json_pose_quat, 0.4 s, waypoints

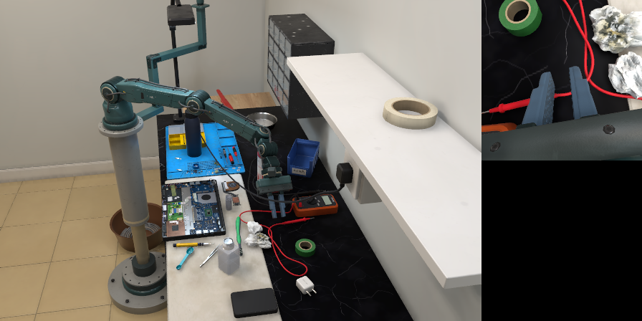R 755 -3 54, 50 -44 -75, -66 -75 0, 19. Camera 1359 -1024 994, -51 68 -53, 81 59 -1
{"arm": {"position": [0.755, -0.003, 0.054], "rotation": [0.125, 0.874, -0.330, 0.334], "gripper": 0.019}}

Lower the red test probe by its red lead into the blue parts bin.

{"arm": {"position": [0.752, -0.027, 0.045], "rotation": [0.134, 0.865, -0.352, 0.331], "gripper": 0.016}}
